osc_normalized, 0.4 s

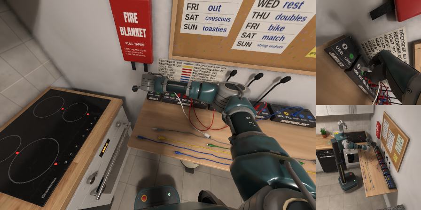R 635 -115 1029, 2 -46 -89, 98 -18 12, 3, tips 15 34 124, 16 60 125, 7 45 63, -10 43 56, -22 42 51. Base. Head -7 52. Camera 130 -12 1536, 61 -7 -79, -12 -99 0

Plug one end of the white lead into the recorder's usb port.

[0.118, -0.029, -0.039, -0.370, 0.223, 0.066, 1.00, 0.000, 0.000, 0.000, 0.000, 0.000, 0.000, 0.000, 0.000, 0.000, 0.000, 0.000, 0.000, 0.000, 0.000, 0.000, 0.000, 0.000, 0.000, 0.000, 0.000]
